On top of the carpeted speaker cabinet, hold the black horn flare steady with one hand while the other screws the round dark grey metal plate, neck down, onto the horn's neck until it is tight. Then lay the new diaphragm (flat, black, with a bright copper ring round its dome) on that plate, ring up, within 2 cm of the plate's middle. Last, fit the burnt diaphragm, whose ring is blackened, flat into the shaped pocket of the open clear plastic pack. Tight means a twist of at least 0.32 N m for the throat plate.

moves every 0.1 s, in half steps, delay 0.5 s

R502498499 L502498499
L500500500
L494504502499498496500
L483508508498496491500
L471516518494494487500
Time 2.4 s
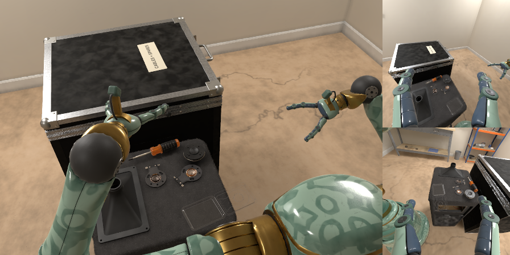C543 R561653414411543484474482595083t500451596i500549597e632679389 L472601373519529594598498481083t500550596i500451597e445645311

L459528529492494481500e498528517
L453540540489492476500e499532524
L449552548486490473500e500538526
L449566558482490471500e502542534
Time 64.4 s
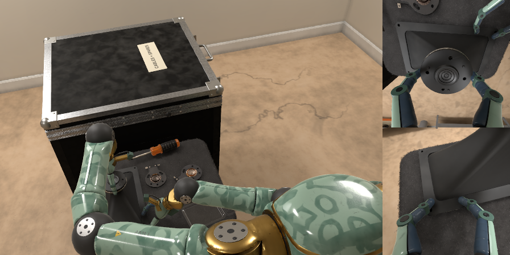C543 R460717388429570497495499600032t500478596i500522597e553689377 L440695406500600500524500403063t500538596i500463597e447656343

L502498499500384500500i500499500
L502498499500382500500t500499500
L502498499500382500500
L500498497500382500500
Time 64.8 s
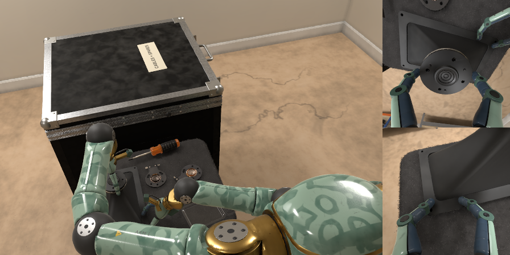C543 R460717388429570497495500600032t500478596i500522597e553689377 L440695406500600499547500412072t500542597i500459597e448657343

L502498499500380500500
L503498498500380500500
L503498498500382500500
Rt500494501 L502498499498382501500
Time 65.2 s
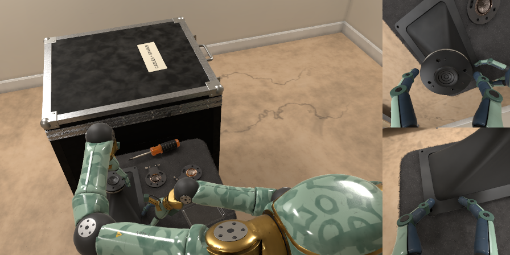C543 R460717388429570497495500600032t500478596i500522597e553689377 L440695406501600500599499488075t500543596i500457597e448658343

L503498500498382501500
L502498499501380502500
L503498498501380502500
L503500498500382500500
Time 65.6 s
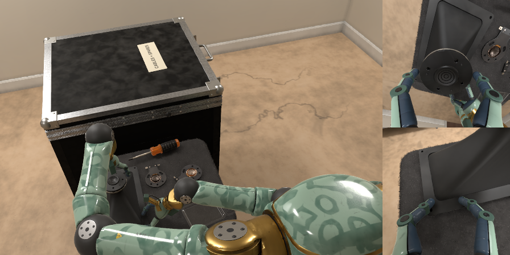C543 R460717388429570497495500600032t500478596i500522597e553689377 L440695406501600500573499568075t500543596i500457597e448659343

L503498500500382500500
L502498499500382500500
L502498499500380500500
L502498499500380500500
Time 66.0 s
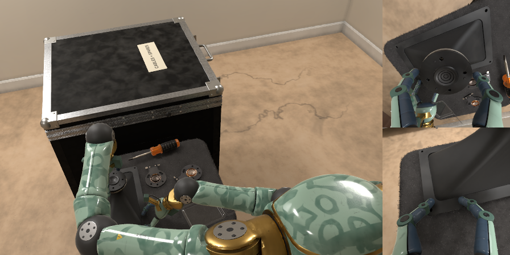C543 R460717388429570497495500600032t500478596i500522597e553689377 L440695406500600501506499600075t500543596i500457597e448659343

L502498499500382500500
L502498499500382500500
L503498498500382500500
L503498498500382500500
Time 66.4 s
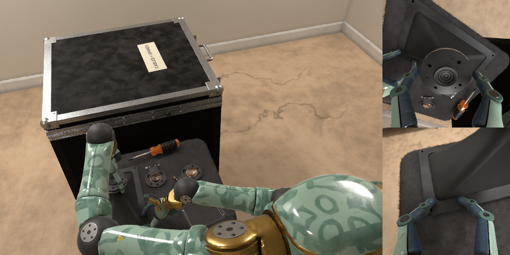C543 R460717388429570497495500600032t500478596i500522597e553689377 L440695406500600500420500560075t500543596i500457597e449661344

L502498499500380500500
L502500499500388500500
L502498499500430500500
L502498499500474500500
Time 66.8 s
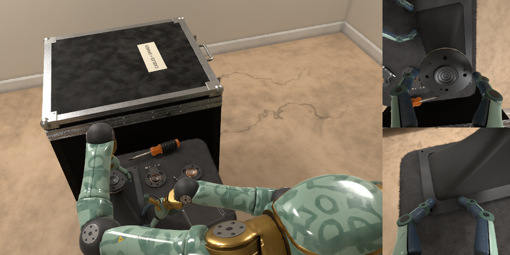C543 R460717388429570497495500600032t500478596i500522597e553689377 L440695406500600500401500489075t500543596i500457597e449662344

hold
hold
Lt500495500i500505500
hold
